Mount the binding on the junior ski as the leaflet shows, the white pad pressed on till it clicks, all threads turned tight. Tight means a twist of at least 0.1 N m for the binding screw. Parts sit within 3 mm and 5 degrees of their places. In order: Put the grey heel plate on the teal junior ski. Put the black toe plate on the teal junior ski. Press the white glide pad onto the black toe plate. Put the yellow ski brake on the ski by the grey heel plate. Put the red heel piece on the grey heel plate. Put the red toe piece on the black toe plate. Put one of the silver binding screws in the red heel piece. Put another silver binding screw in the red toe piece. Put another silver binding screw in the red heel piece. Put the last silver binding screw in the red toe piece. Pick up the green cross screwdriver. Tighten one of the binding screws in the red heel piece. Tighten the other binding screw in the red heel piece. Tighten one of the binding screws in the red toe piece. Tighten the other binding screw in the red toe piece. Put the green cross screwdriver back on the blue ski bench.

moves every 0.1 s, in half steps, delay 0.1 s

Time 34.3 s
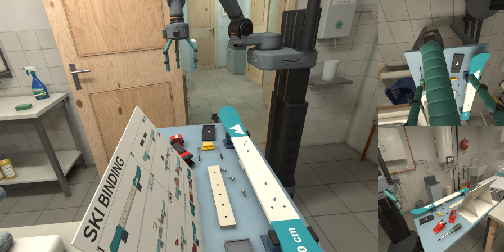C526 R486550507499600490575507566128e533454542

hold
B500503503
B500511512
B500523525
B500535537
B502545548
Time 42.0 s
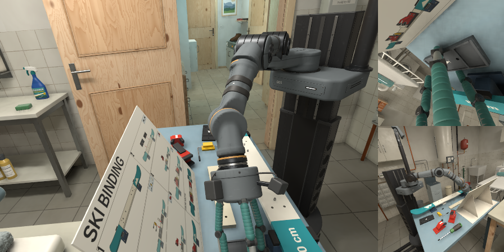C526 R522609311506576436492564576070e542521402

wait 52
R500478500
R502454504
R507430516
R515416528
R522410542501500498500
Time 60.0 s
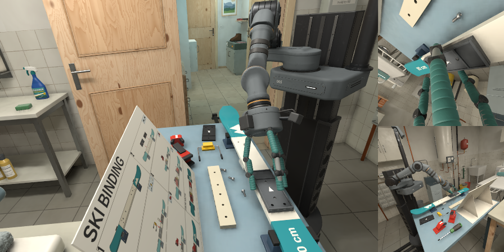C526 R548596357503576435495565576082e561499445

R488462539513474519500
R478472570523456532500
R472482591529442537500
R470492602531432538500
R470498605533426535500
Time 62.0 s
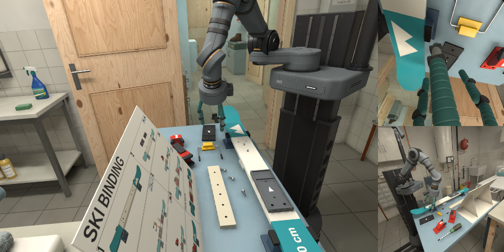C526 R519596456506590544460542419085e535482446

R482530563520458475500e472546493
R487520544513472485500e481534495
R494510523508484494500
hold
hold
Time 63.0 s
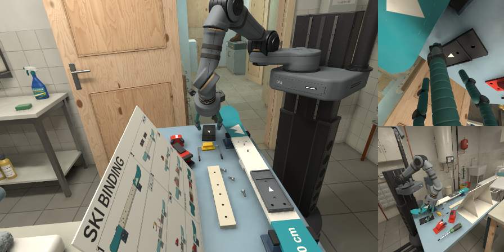C526 R515607468505582558492558419085e529494443

R500516500
R500504500497500500500
hold
R500502500500500500475
hold
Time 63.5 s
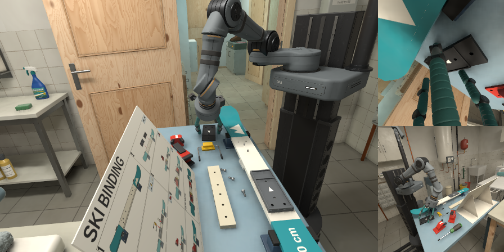C526 R515610468505582557492557418085e528495443

hold
hold
R499500502
hold
hold
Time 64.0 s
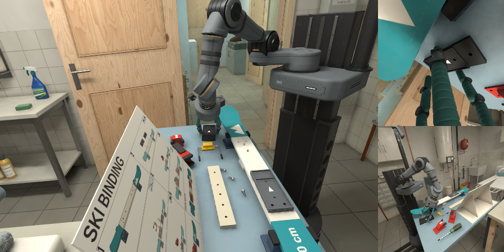C526 R515610468505582557492557418071e528496443

hold
hold
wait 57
R500478500
R500454500
R500428500
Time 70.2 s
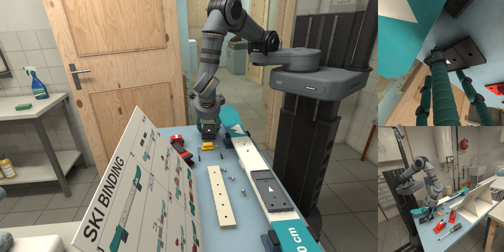C526 R515605468505582557492557418070e530491444

R500410500
R500400500
R503398497
R507398488
R515404473501498498500
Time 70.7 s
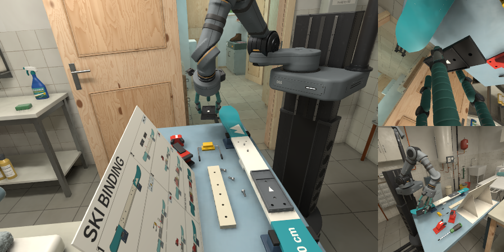C526 R515582467505583556492556418070e537476451

R526422449503496500500
R537446427503494500500
R546470410503492500500
R549490406501492498500e529508443
R551498407501494498500e524516437
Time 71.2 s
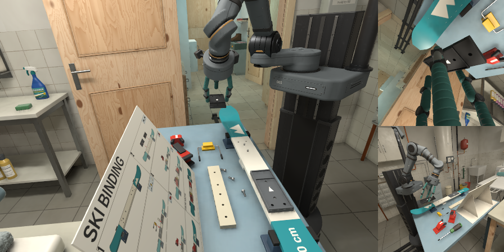C526 R524566450502582557496557418070e549467447

R550500409501494498500e525516435
R549500406500492500500
R552504406500492500500
R550512409500492500500
R545526418498492499500
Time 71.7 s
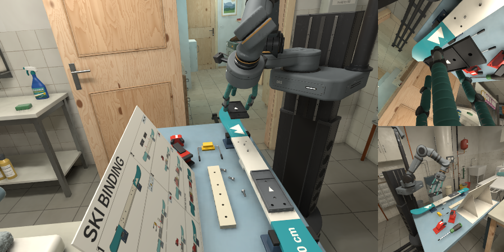C526 R539567422498581558503558419070e558473425

R531556440
R517584467497498500500
R506594487
R501588496
R499568502
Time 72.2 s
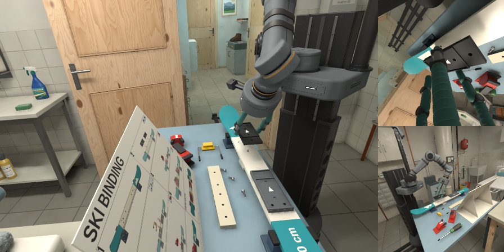C526 R544587413497581558505558419070e559486411

R499546502
R500524500
hold
hold
hold
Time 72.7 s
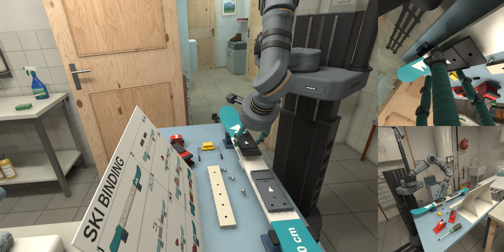C526 R544594413497582557505557418070e558489409

hold
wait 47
R500506500502498501500
R501512498502496501500e504516498
R501514498e503512500
R500512500e500506497
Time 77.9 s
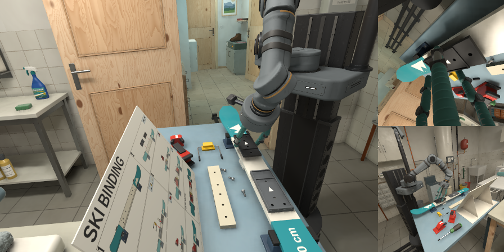C526 R544595413495582558506558419070e558491409

R500510500e498504499
R500510500
R500506500
hold
hold
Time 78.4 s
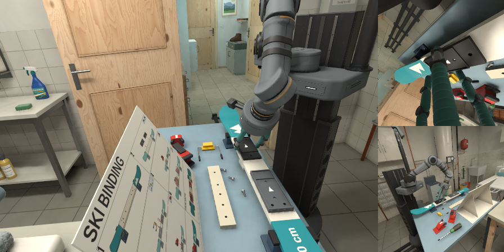C526 R544597413495582558506558419070e558493408

hold
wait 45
R500502500500500500512
hold
hold
hold
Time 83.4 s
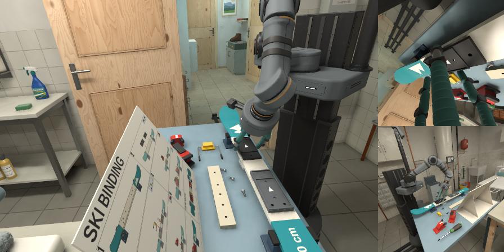C526 R544598413495582558506558419082e558493408

hold
hold
R500478500500500503500
R504460498498502509500
R512458495491508526497
R519468493485516547500
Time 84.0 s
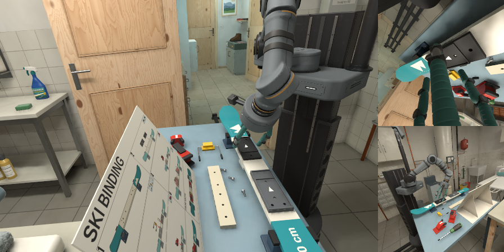C526 R544593413493582557504557418082e559489410

R525478489480520559500
R526486488475520562500
R526492488472522562500
R526494488467522561496e577512507
R527496486466520560500e583522504
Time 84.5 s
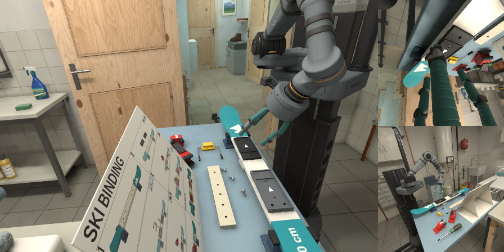C526 R551587410456579542462526411078e583483415

R529498487463518560500
R529502487460516558500
R527506486457514555500
R527514486457512552500
R526522488456510550496e580582488
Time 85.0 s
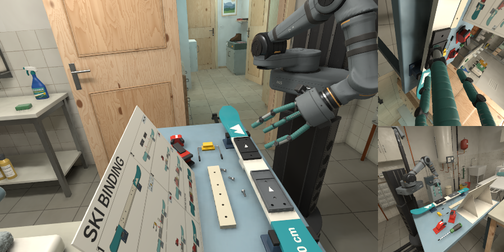C526 R558588407425561528449474418075e601492413

R525532489459508544500
R523540491461504541500
R520548491464502537500
R519552493466500532500
R515546494472500524500
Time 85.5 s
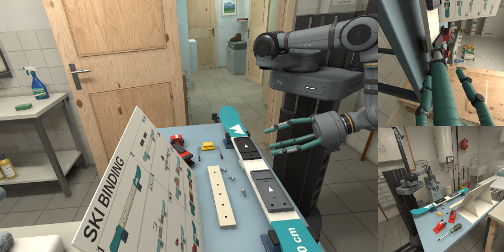C526 R565597404407533515465428440071e621518409

R511534496480498517500
R505518497490498510500
hold
hold
hold
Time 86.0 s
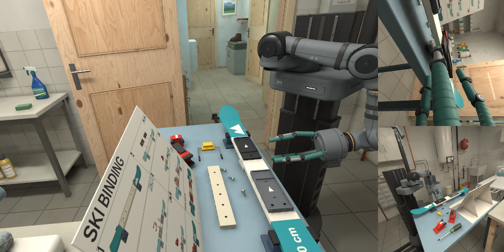C526 R567604403403520511477415452071e627533408

R498480506494502501500
R494460516485504503500
R484452538465510510500e487464531
R471460559448514516500
R466498566443514518500
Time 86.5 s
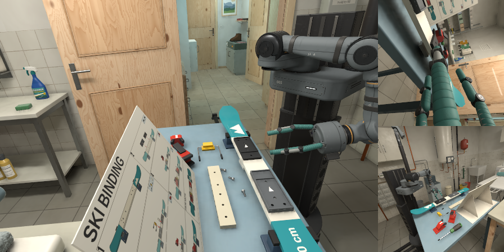C526 R566598407402519512478409465071e626528411

R464536559449512518500
R452538539469508513500
R441518521488504505500
R443506512
R455502507
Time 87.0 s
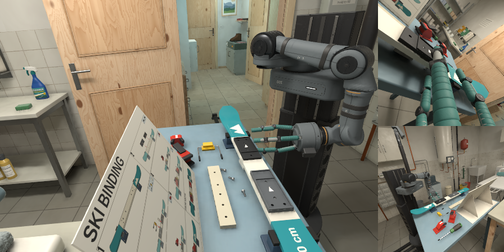C526 R552601420402511515490401502071e618536416

R477500502
hold
hold
hold
R489502501
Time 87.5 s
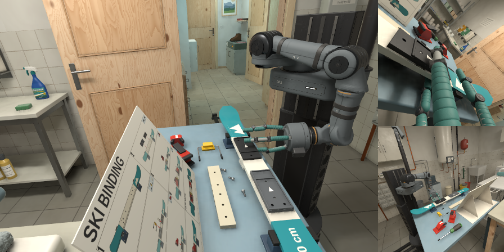C526 R548602421402511515489401502071e616535416

R477504502
R473502504
R473500504
R475500502e477498502
R474500500e475496505
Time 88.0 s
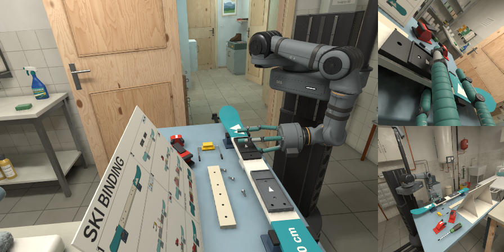C526 R542602421402511515489401501071e612535415

R474500497e477498496
R474502497e479500493
R475502495
R473502498
R471500497
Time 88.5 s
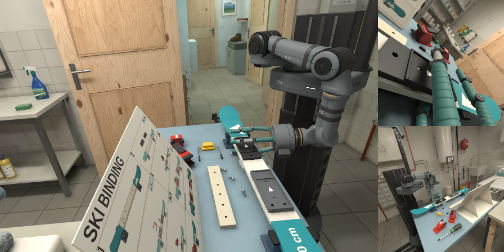C526 R535602420402511515489401501071e605535415

R474500497
R492500494
R509498492
R512498492
hold
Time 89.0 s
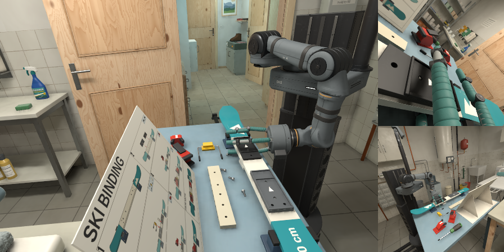C526 R532602419402511515489401501071e602535413

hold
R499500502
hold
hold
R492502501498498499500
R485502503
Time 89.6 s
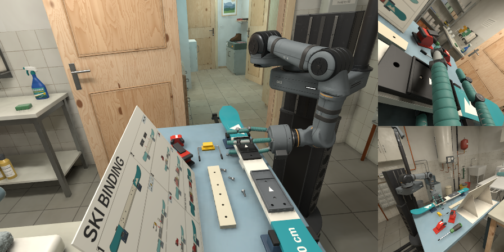C526 R532602419402511515489401502071e603535413

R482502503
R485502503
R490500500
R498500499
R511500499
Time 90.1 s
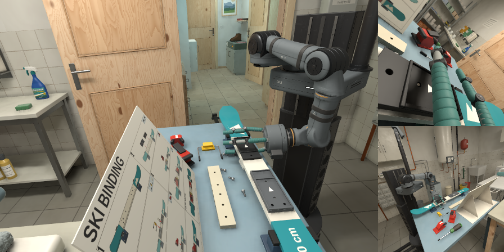C526 R528602419402512514488401502071e599535413

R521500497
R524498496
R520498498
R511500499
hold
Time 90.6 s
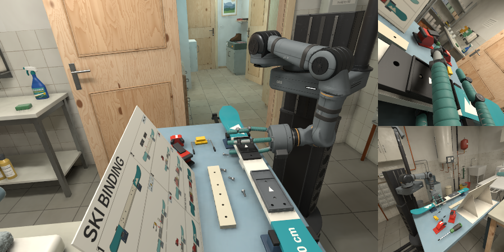C526 R533602419402512514488401502071e603535414

R500500500
hold
R503498500
R524498496
R550498492
R576498487
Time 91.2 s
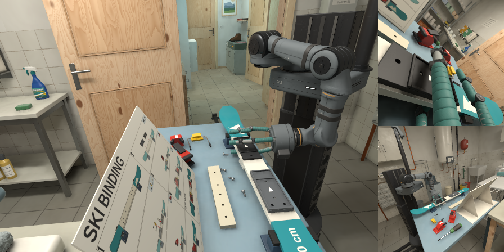C526 R535602419402512514488401502071e605534414

R590496486
R593494481e560500509
R585488472500502500514
R552482444501502498500
R514484421500502497519
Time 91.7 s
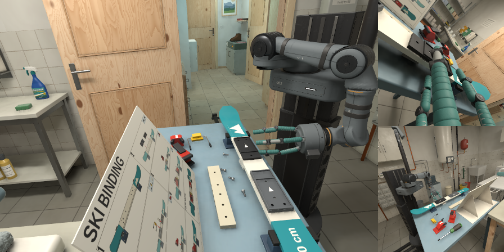C526 R560600412402512514488401502073e622533413

R479498431500502497500
R456510459
R450510485
R456504500
R473502504
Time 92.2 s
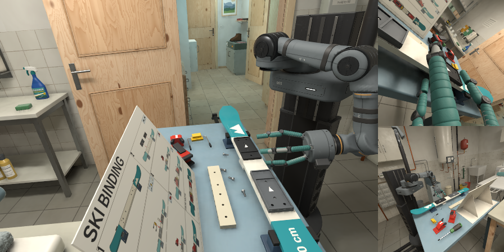C526 R552600400402514515486401502090e613534406

hold
hold
hold
R491502498
R481504497
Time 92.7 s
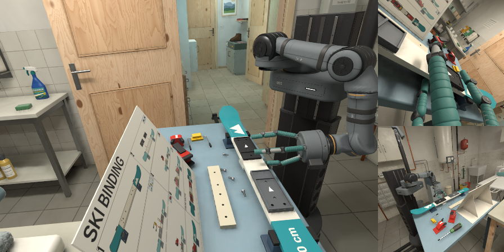C526 R550600400402514515486401502090e613534406

R477502499
R476502501
R476500504
R475500505
R475500505
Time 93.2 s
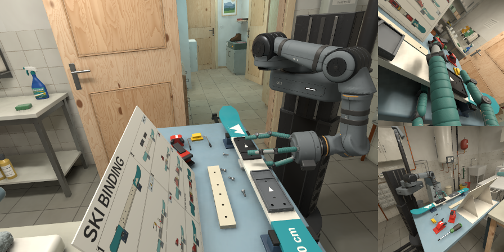C526 R544600400402514515486401502090e608534405

R475500505
R476500504
R476500504
R476500504
R476500504
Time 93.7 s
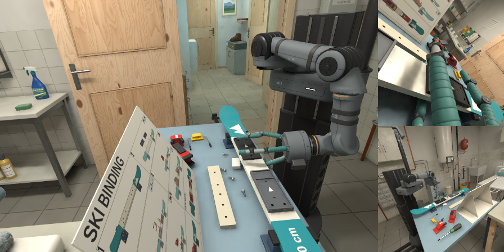C526 R538600402402514515486401502090e604534406

R476500504e478500508
R479500503
R487502503
R497502500
R510500498
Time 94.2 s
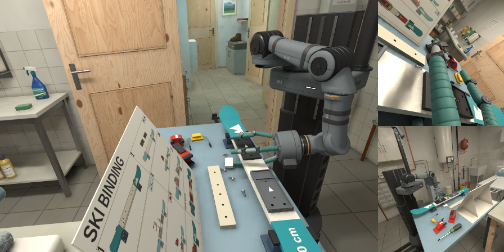C526 R532600403402514515487401502090e599534407

R521498497
R524498496
R521498497
R511500499
hold
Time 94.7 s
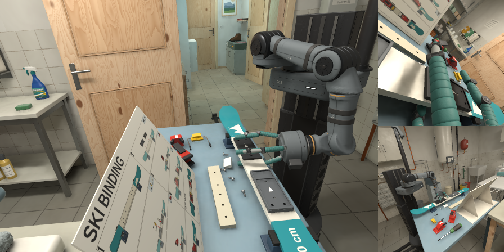C526 R537600402402514515486401502090e603534406

hold
hold
R523498498
R546498494
R570498488
